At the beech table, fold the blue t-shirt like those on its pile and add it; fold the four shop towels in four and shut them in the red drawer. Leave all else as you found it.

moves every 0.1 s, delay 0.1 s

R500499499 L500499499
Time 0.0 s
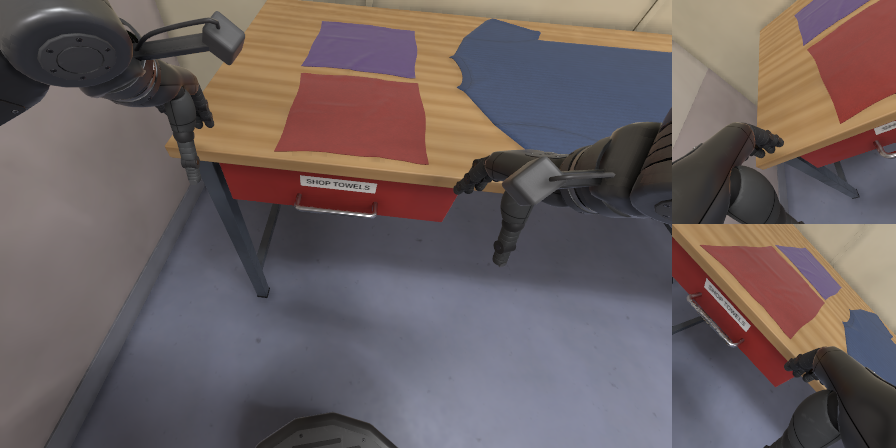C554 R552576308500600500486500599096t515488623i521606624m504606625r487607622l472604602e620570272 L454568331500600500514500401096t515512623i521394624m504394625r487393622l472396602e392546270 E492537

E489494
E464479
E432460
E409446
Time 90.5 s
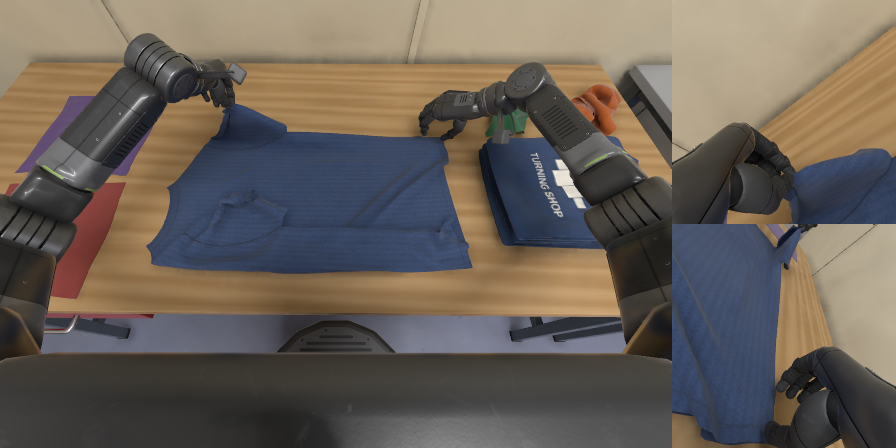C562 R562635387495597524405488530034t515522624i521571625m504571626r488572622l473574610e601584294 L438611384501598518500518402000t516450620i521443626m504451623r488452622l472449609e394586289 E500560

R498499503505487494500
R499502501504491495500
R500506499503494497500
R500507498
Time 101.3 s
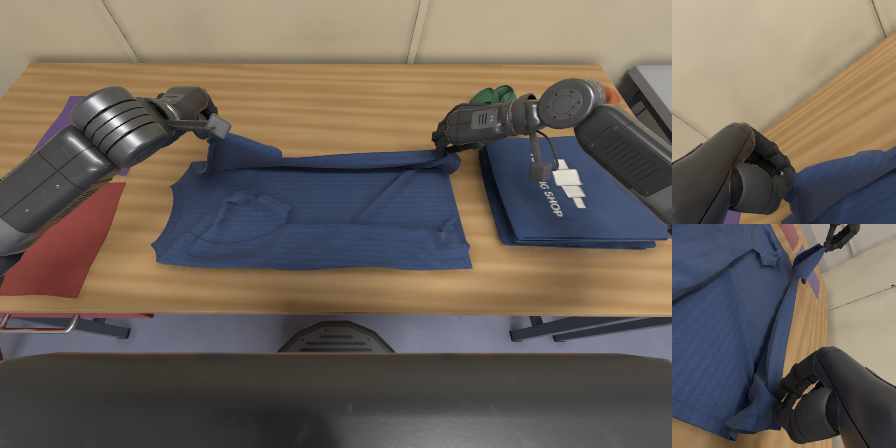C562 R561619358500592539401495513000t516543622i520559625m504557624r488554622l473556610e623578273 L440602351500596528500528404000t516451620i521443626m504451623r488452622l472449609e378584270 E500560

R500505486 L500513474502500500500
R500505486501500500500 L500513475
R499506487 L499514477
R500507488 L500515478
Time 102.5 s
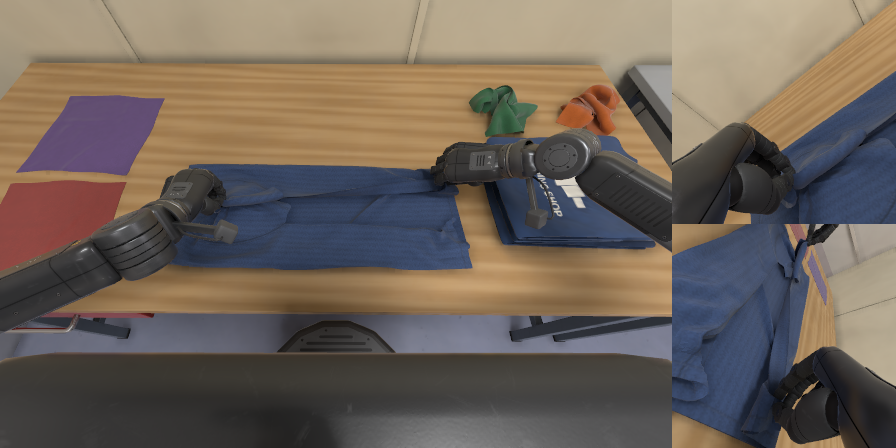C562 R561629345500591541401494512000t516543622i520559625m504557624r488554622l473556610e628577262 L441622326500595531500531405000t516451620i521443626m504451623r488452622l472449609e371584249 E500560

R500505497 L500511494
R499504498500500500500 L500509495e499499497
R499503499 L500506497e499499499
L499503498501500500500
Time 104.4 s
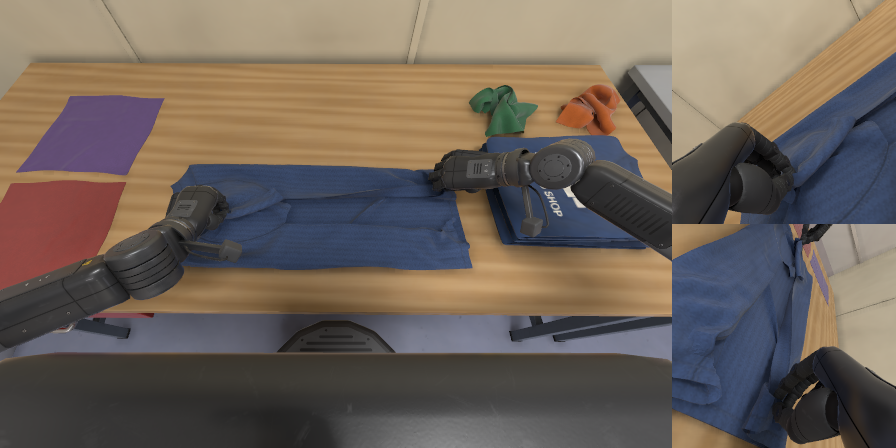C562 R561632343500591542401494512000t516543622i520559625m504557624r488554622l473556610e628577261 L441628322500595531500531405000t516451620i521443626m504451623r488452622l472449609e371585246 E500560

R500504495 L500506498
R500506494 L501508497498500500500
R501507493 L501509497497500500500
R501507493 L500509498497500500500
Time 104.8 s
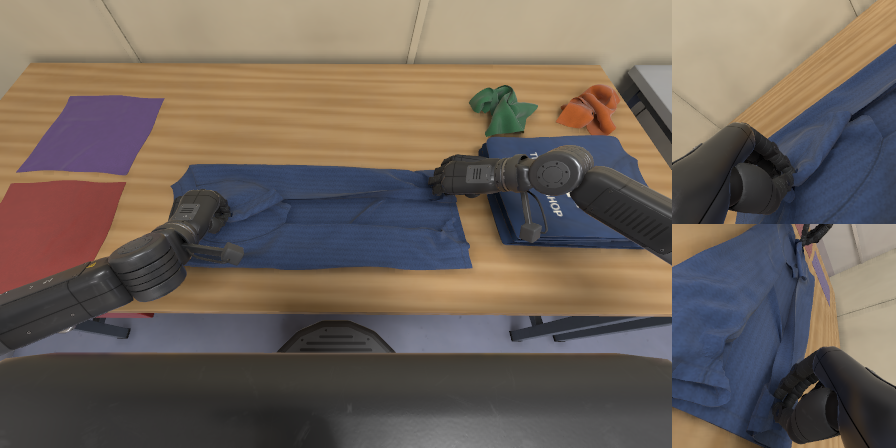C562 R561634341500591542401494512000t516543622i520559625m504557624r488554622l473556610e629577260 L441631321500596529500529404000t516451620i521443626m504451623r488452622l472449609e371585246 E500560

R501506493 L499509498497500500500
R501506494 L500508498497500500500
R501505495 L500506498
R501503496 L500504499499500500500
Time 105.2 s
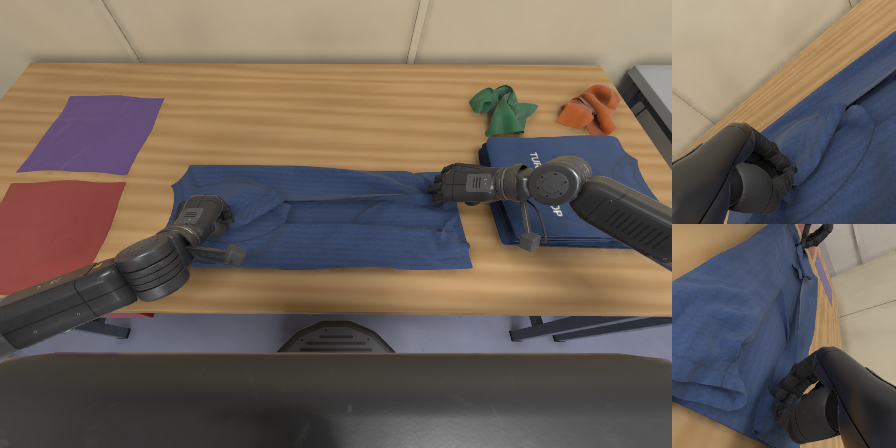C562 R561637339500591542401494512000t516543622i520559625m504557624r488554622l473556610e630577258 L441634320500597525500525403000t516450620i521443626m504451623r488452622l472449609e372587246 E500560

L500503500499500500500
L500501500
hold
hold
hold
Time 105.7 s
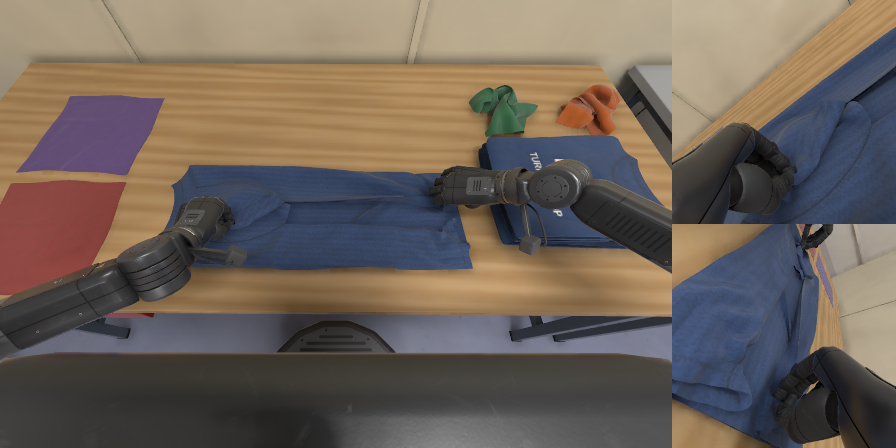C562 R561637338500591542401494512000t516543622i520559625m504557624r488554622l473556610e630576257 L441635320500597524500524403000t516450620i521443626m504451623r488452622l472449609e372587246 E500560

R499500500
Rm500496499 Lt504472483
R500500499t502513495 L500500500499500500500t503480489i499521491m501503498r500498500l500498500
Ri500489497 Lt500498499i500509497m500496501r500494500l500495500
R501499500t501508497i500492498m500498499r500501500l500501500 L500499500498500500500t499513503i500500499m500490502r500493499l500491500
R501499500t500497501i501498500m500502500r500505500l500505500 L499499499t498514504i499501499m499491503r500493500l500494500
Rt499489502i501503500m500505501r500509500l499509500 L499499498498500500500t499521504i499496499m500489503r500491500l500491500
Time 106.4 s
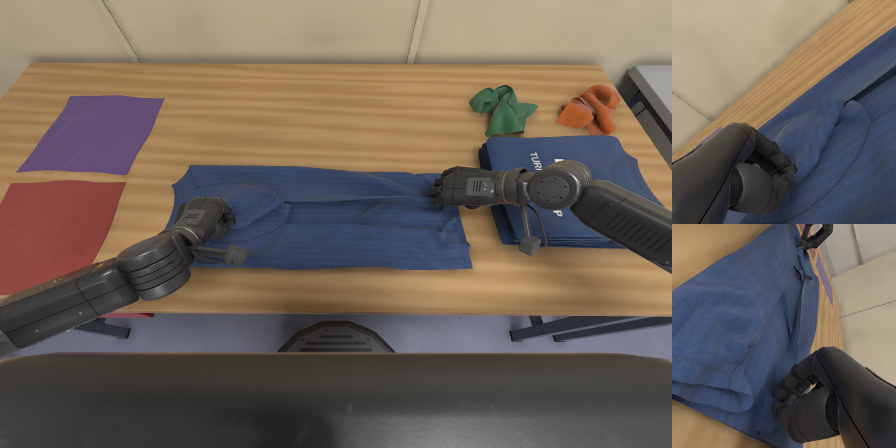C562 R561637337500591542401494512000t516543622i520559625m504557625r488554622l473556610e630576257 L441636320500597523500523403000t516452621i522441626m504449623r488447622l472444609e372587246 E500560

R501500500t499490502i501501500m500503501r500506500l500506500 L499499497497500500500t499510502i500497500m500497501r500495500l501496500
R501499500t499486501i500508500m500507500r500508500l500507500 L500499496497500500500t500508500i500493500m500493500r500492500l500492500
R502499500t500496501i500502500m500502500r500502500l500502500 L500499495497500500500t500499500i500498500m500498500r500497500l500498500
R501498498499500500500t500493500i500507500m500507500r500506500l500506500 L499499492494501500500t500504500i500494500m500493500r500493500l500493500
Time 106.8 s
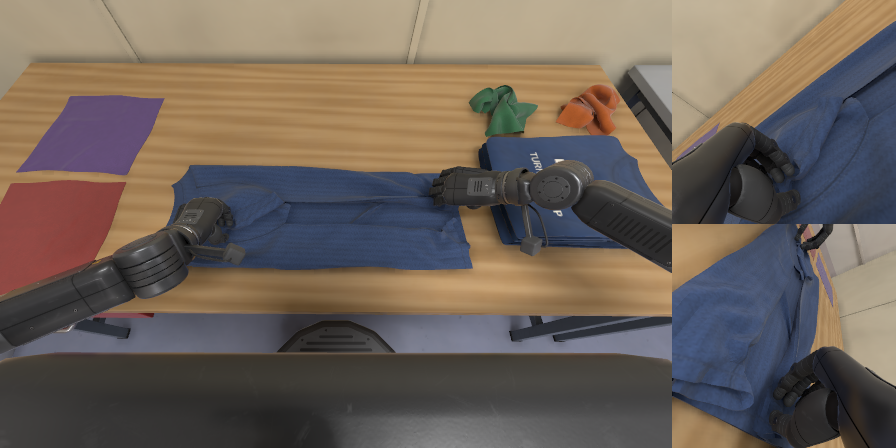C562 R562637337500591542401494512014t515533624i521561625m504561625r488562622l472564610e630576257 L441635318500598520500520402016t515470625i521439625m504439625r488439621l472436609e371586246 E500560

R500497495498500500500t500498500i500502500m500502500r500502500l500503500 L499499489491503500500t500501500i500498500m500498500r500498500l500498500
R500494492497500500500t500495500i500505500m500505500r500505500l500505500 L499498486489505500500t500505500i500495500m500495500r500495500l500495500
R500492491497500500500t500498500i500501500m500502500r500502500l500502500 L498497485489506500500t500501500i500499500m500499500r500499500l500499500
R500491493496500500500t500497500i500503500m500503500r500504500l500503500 L498495489492508500500t500504500i500496500m500496500r500496500l500496500
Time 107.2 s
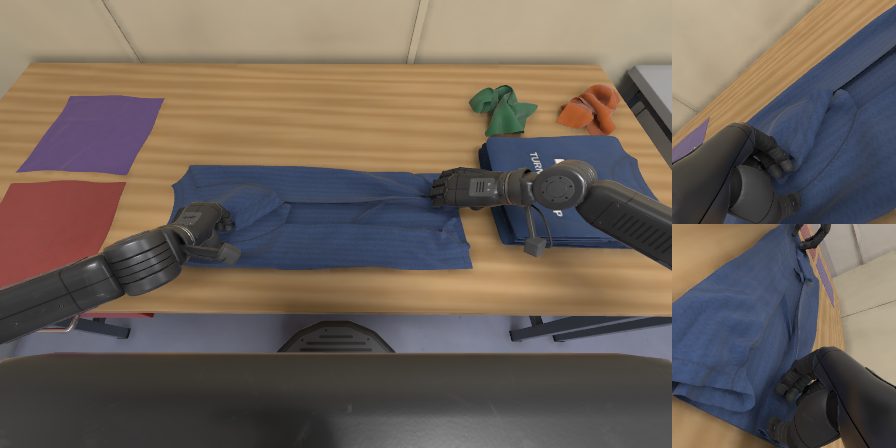C562 R562636335500592540401494512025t515527624i521567625m504567625r488567622l472569610e631575256 L440635314500600509497509400023t515472625i521434625m504434625r488433621l472431609e370582247 E500560

R499491497496500500500m500502500r500502500 L498495495495510501500t500502500i500499500m500499500r500499500l500499500
R500489500496501500500t500497500i500503500m500502500r500502500l500503500 L497493500497512500500t500503500i500497500m500497500r500497500l500497500
R500488502496501500500m500502500r500502500 L496492501499512500500l500499500
R501487502495501500500i500502500m500502500l500502500 L494489502500512500500t500503500i500497500m500497500r500497500l500497500
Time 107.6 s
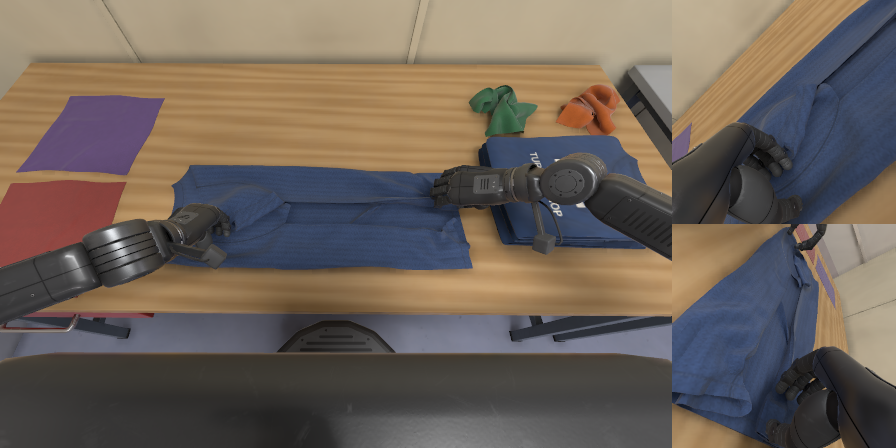C562 R562632333500594535401495513031t514524624i521570625m504570625r488570622l472572610e631573256 L440633310500600500483500401029t515476625i521431625m504431625r488430622l472428609e367575247 E500560

R501487502495501500500t501498500i500502500m500502500r500502500l500502500 L494488502500513500500t500502500r500499500l500499500
R501486502496501501500 L493486503500513500500t500502500i500498500m500498500r500498500l500498500
R501485503496501501500t500498500i500502500m500502500r500502500l500502500 L493484504500513500500t501502500l500498500
R501484503496501500500 L493483505500512500500i500499500m500499500r500498500
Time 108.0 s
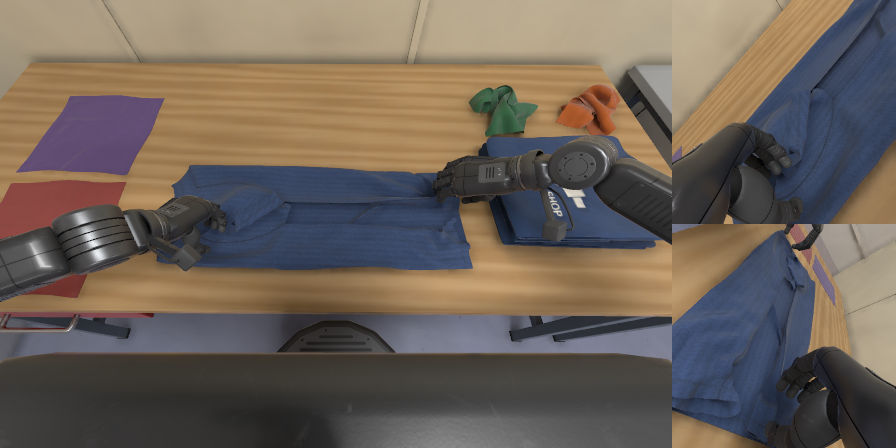C562 R562627334500596529401496515035t515522624i521572625m504572625r487573622l472575610e631572257 L437629311500600500466500406035t514478625i521428625m504428625r488428622l472426609e364565245 E500560

R501484503496501500500t500498500 L492482506500511500500t500502500i500498500m500499500l500498500
R500485503496500500500 L492483506500510499500i500499500m500499500r500499500
R500486503497500500500i500501500m500501500r500501500l500501500e499495507 L493484506500509499500i500499500m500499500r500499500
R501488503498500500500 L494487506500507500500m500499500
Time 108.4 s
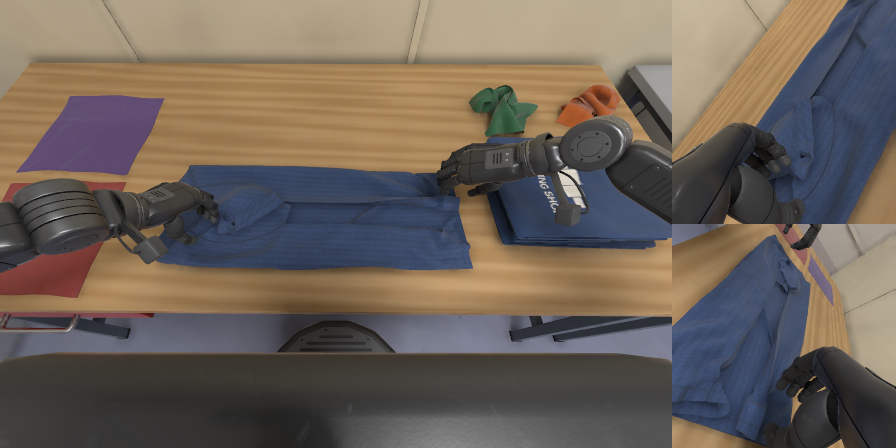C562 R563621334500597524401496516038t515520624i521574625m504574625r487574622l472576610e631571259 L434622313500600500451500413038t515480625i521426625m504427625r488426622l472424609e362556244 E500560

R501490503498501500500 L495490505499506500500
R501494502 L497493504499504500500
R500496502499500500500 L498495503500502500500
L499497501500501500500
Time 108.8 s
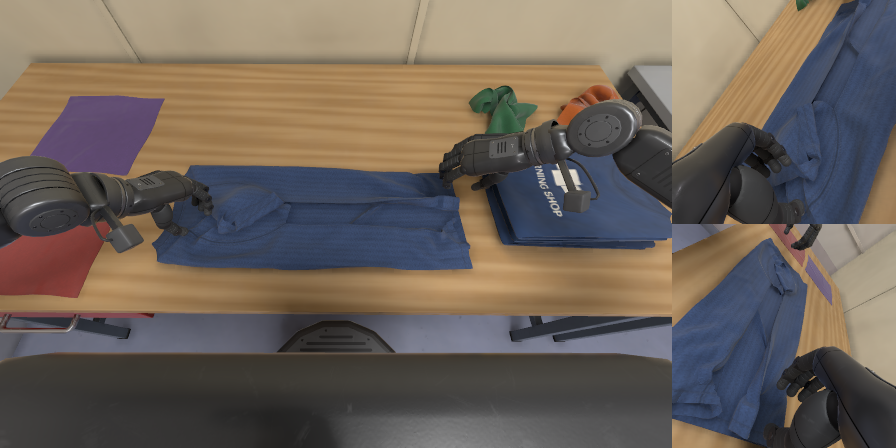C562 R563618335500598521401497517040t515520624i521574625m504574625r487575622l472577610e631570261 L432618315500600500444500417039t515480625i521426625m504426625r488425622l472424609e362553243 E500560

hold
hold
hold
L500500503500498500500m500501500
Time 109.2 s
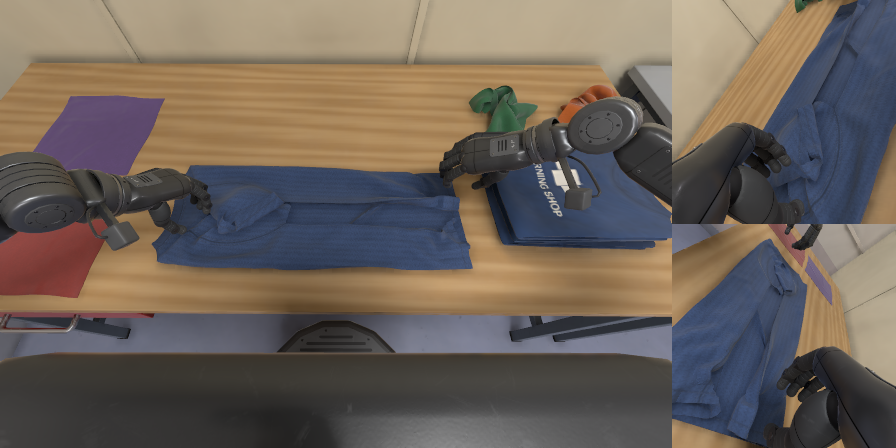C562 R563617336500598521401497516040t515520624i521574625m504574625r487575622l472577610e631570262 L432617315500600500443500418039t515480625i521426625m504426625r488425622l472424609e362553243 E500560

L501500506500497500500t500497500i500503500m500503500r500503500l501503500
L503499512500494500500t500494499m500501500
L505500517500491500500t500497500i500502500m500502500r500502500l500502500
L508502522500487500500t500498500i500501500r500504500l500504500
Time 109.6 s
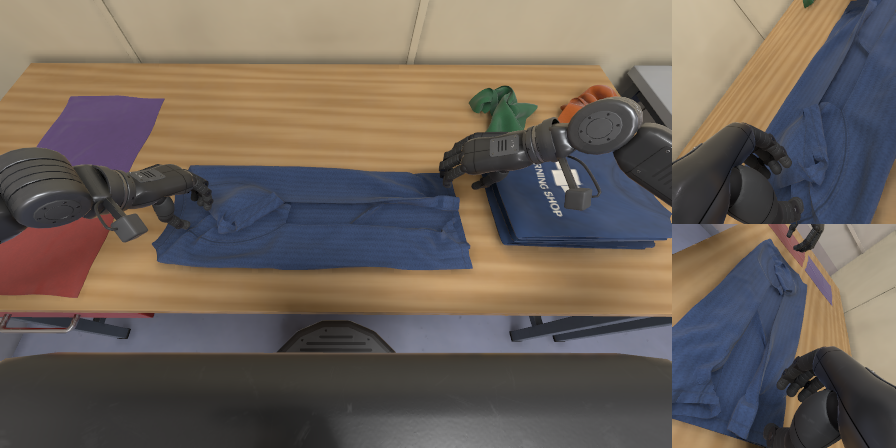C562 R563617336500598521401497516040t515520624i521574625m504574625r487575622l472577610e631570262 L433617318500600500447500415035t515478625i521428625m504428625r488428622l473426609e363556245 E500560

L511503526500485500500t501489498i500506499m500504499r500506500l500506500
L513503528500484500500t500498500i500502500m500502500r500502500l500502500
L514504529500484500500t500496500i500505500m500507500r500505500l500505500
L515506528500484501500t500499501i500503501m500504501r500505500l500505500e522535533
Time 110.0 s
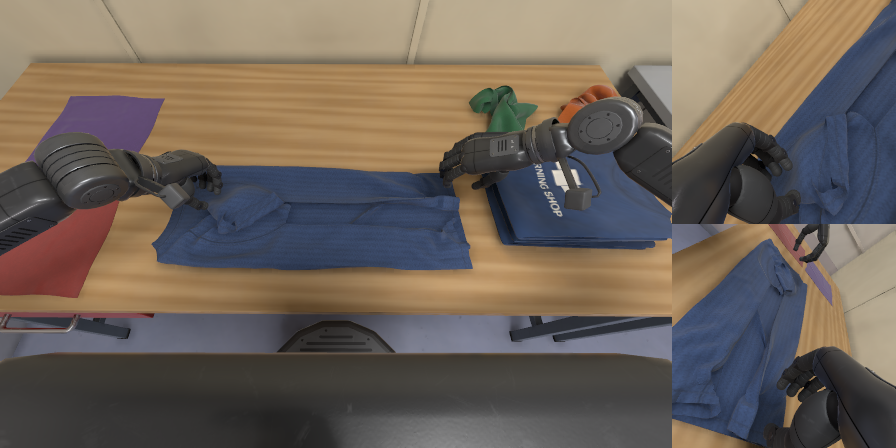C562 R563617336500598521401497516040t515520624i521574625m504574625r487575622l472577610e631570261 L437618329501600500467500406025t515471624i521432625m504431625r488432622l472430609e367572254 E500560

L516507528500484501500i500505500m500506500
L517508528500484501500t500496500i500505500m500505500r500505500l500506500
L519510529499485500500t500496500i500506500m500506500r500504500
L521517530498485500500t500496500i500505500m500505500
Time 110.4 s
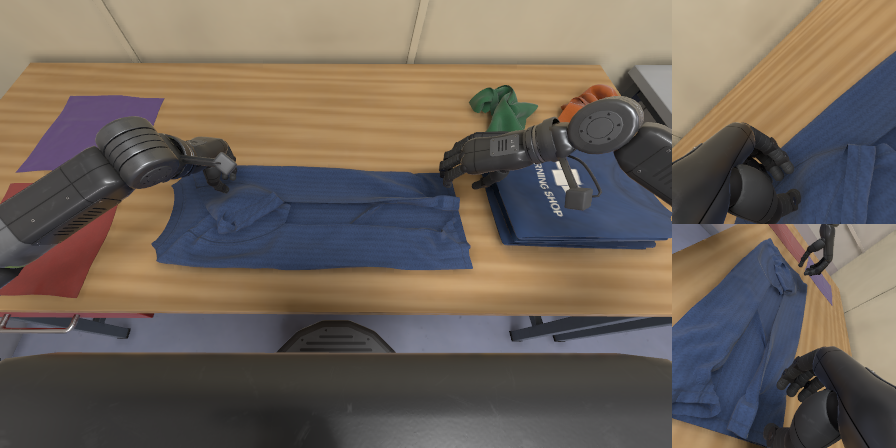C562 R563617335500598521401497516040t515520624i521574625m504574625r487575622l472577610e631570261 L442621339500600499486499401017t515469624i521437626m504437625r488438622l472436609e377585267 E500560

L521523530496486501500t500490497i500506498m500503499r500502500
L520524520496489501500t500499500i500501500m500501500
L517521508497492500500
L511515498499496500500t500503501
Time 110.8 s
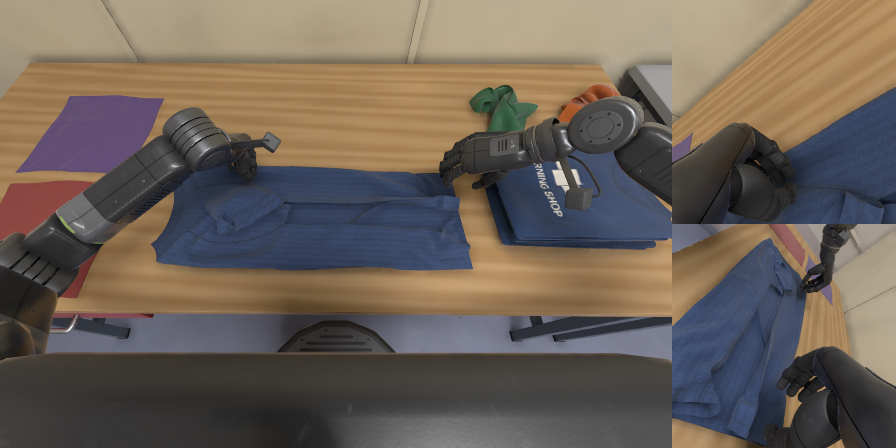C562 R563617335500598521401497516040t515520624i521574625m504574625r487575622l472577610e630570261 L452631350501600493507493400005t515462623i521442625m504441625r488441622l472439609e391595279 E500560

L505510494
L502505495
hold
hold
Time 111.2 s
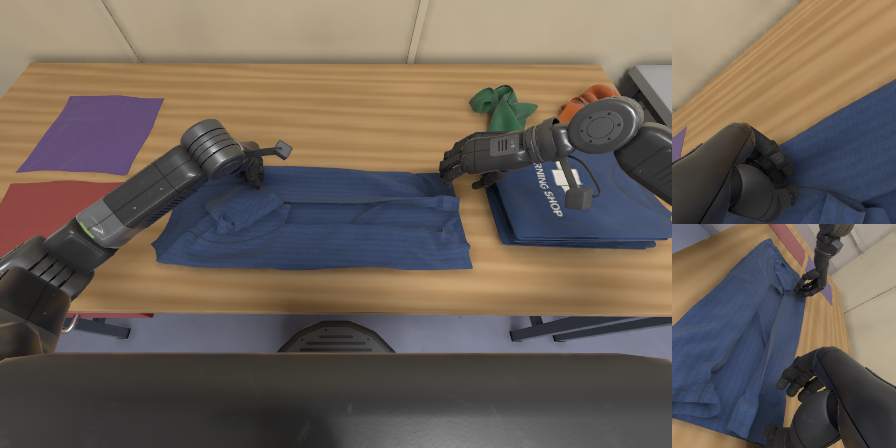C562 R563617335500598521401497516040t515520624i521574625m504574625r487575622l472577610e631570261 L454634349501600493509493401008t515464624i521441626m504441626r488441622l472439609e394598280 E500560

L499499500
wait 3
L499499499
hold
L499499499
hold
hold
L499499499
L500499498
L501499495
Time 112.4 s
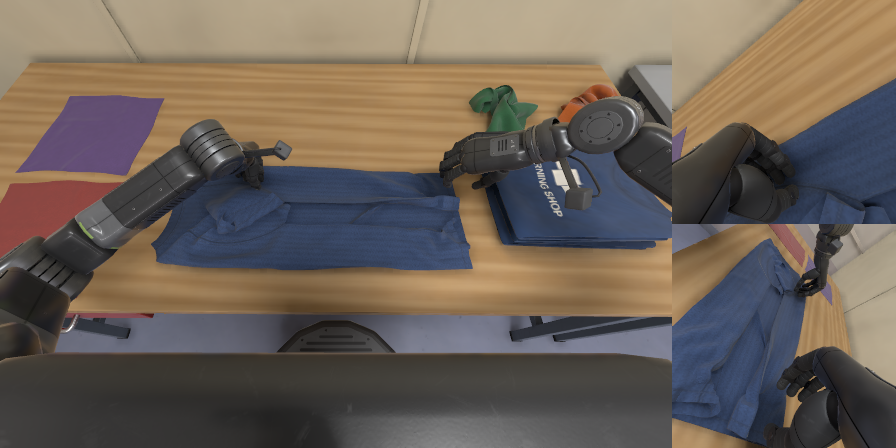C562 R563617335500598521401497516040t515520624i521574625m504574625r487575622l472577610e631570261 L454634349501600493509493401008t515464624i521441626m504441626r488441622l472439609e394598279 E500560

L503499492
L504499490
L506499488
L508500486
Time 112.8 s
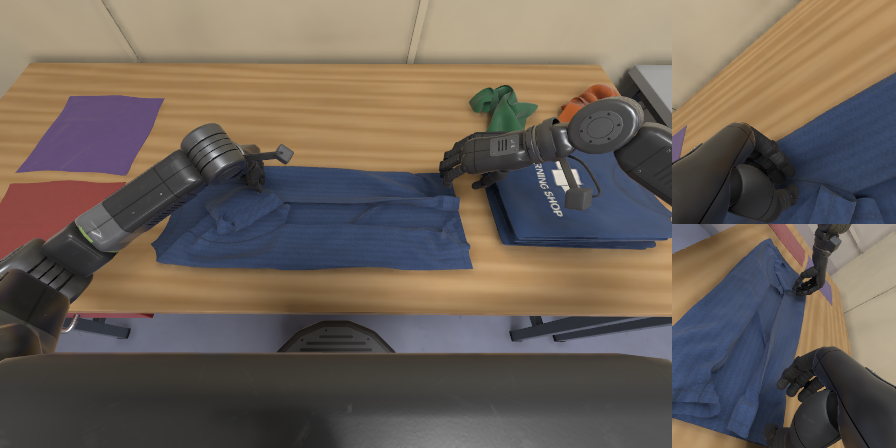C562 R563617335500598521401497516040t515520624i521574625m504574625r487575622l472577610e631570261 L455634346501600493509493401008t515464624i521441626m504441626r488441622l472439609e394599278 E500560

L509500483
L509500483
L509499483
L508499483
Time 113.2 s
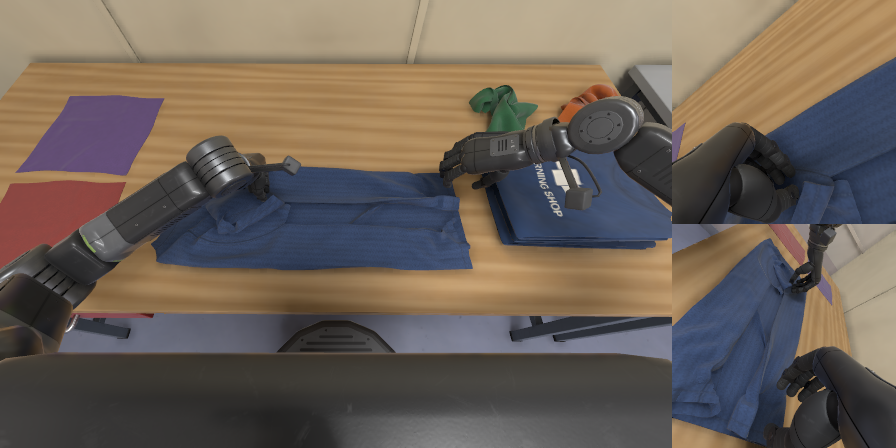C562 R563617335500598521401497516040t515520624i521574625m504574625r487575622l472577610e631570261 L459634340501600493509493401008t515464624i521441626m504441626r488441622l472439609e395600277 E500560

L508500482
L508501481e501503497
L508501481e501503498
L508500481
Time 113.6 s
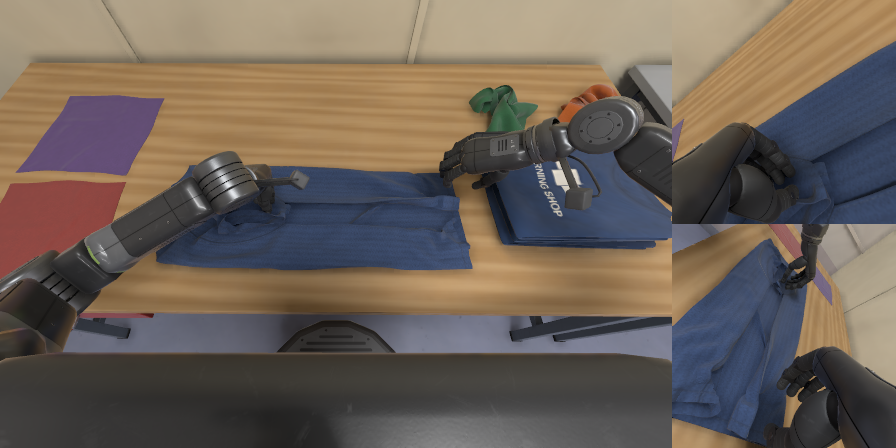C562 R563617335500598521401497516040t515520624i521574625m504574625r487575622l472577610e631570261 L462634333501600493509493401008t515464624i521441626m504441626r488441622l472439609e395602276 E500560

L509500481
L509500483
L508500486
L508497489
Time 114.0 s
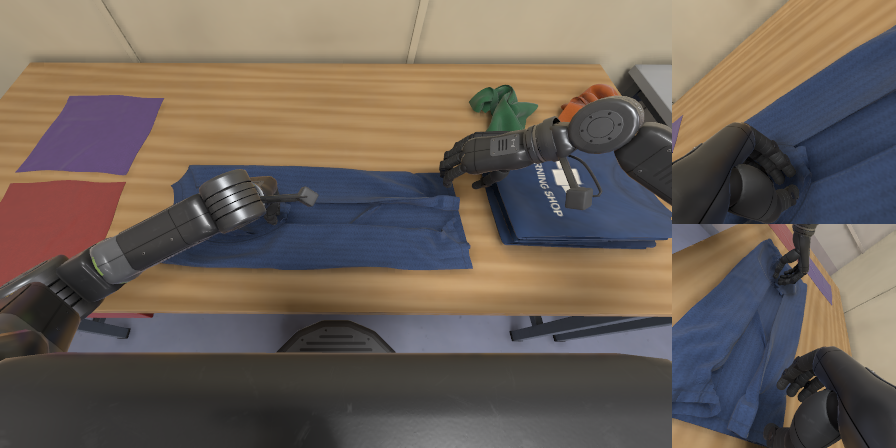C562 R563617335500598521401497516040t515520624i521574625m504574625r487575622l472577610e631570261 L466635325501600493509493401008t515464624i521441626m504441626r488441622l472439609e397604274 E500560

L508494491
L508490492
L507487494
L505487496
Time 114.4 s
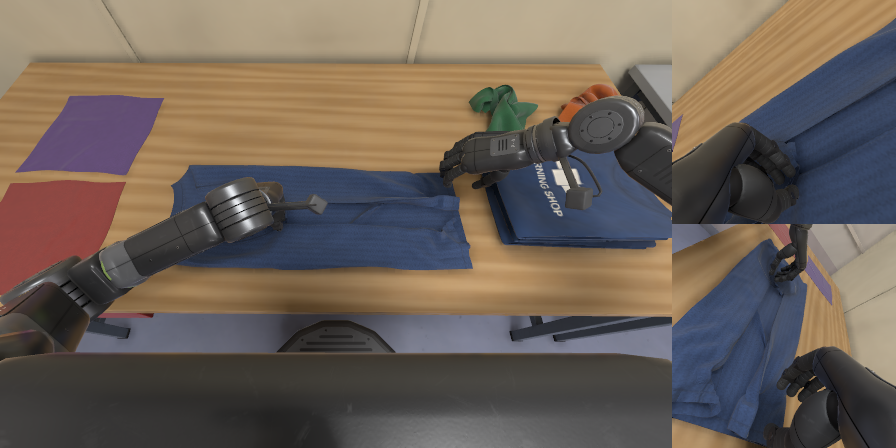C562 R563617335500598521401497516040t515520624i521574625m504574625r487575622l472577610e631570261 L469633322501600493509493401008t515464624i521441626m504441626r488441622l472439609e399606275 E500560

L504489498
L503492498
L501495499
hold
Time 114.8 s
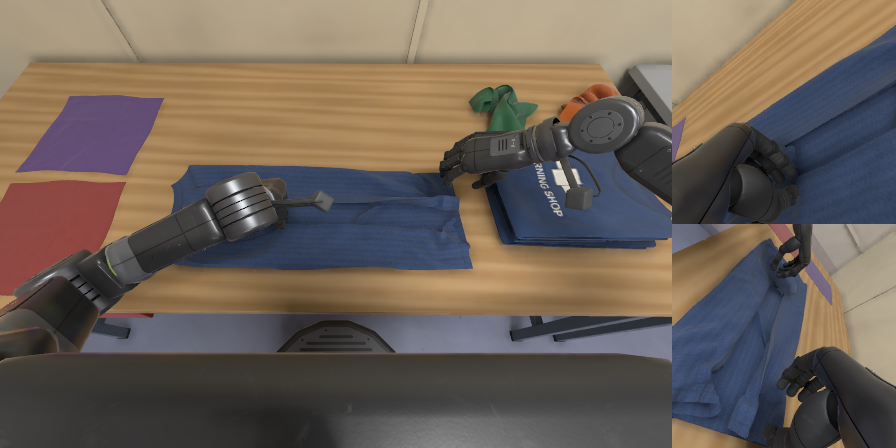C562 R563617335500598521401497516040t515520624i521574625m504574625r487575622l472577610e630570261 L471629320501600493509493401008t515464624i521441626m504441626r488441622l472439609e402606278 E500560

hold
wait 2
R498499500 B500499500
R497499500 B500498500
R495499500 B499496500
